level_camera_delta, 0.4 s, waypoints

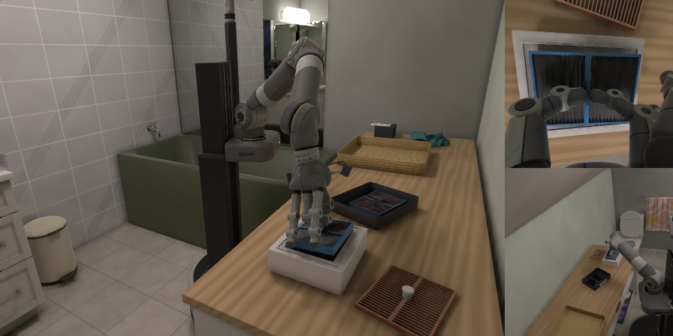R 159 414 719, 16 95 -28, -56 -15 -82, 1, tips 0 -14 157, 30 110 168, 0 9 160, -30 111 168. Base. Camera 509, -1 33 95, 100 3 0

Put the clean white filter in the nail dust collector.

R499504506500500500499t500501500i500500500m500498498r500505496 B500500500
